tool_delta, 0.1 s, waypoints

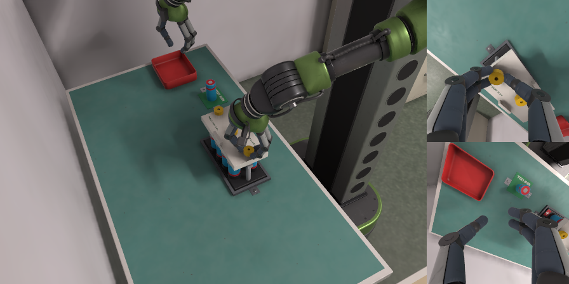R -144 653 932, 0 100 0, 87 0 -49, 35, tips 0 -26 145, 12 26 146, -12 26 146. L 42 718 578, 0 100 0, -94 0 33, 17, tips 0 17 145, 12 -17 146, -12 -17 146. Base. Camera 1557, -4 76 64, 100 6 0

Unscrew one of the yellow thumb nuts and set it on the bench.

R500500500500500500500t500500500i500500500m500500500 L499499501500500500485t500491496i500507497m500506498 B500500500
